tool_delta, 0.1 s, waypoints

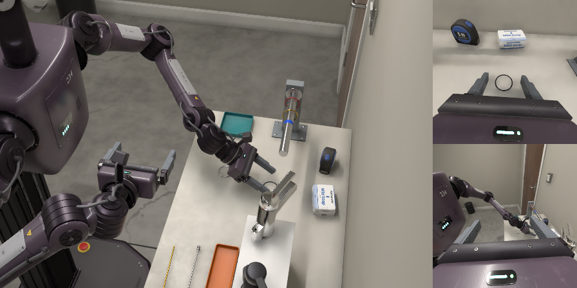R -161 864 811, 22 21 95, 98 -2 -22, 110. L 137 1269 1077, 78 57 -24, -29 0 -96, 72. Camera 1303, -1 72 69, 100 1 0

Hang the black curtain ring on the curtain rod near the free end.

R500500501500500500500 L499499502500500499500
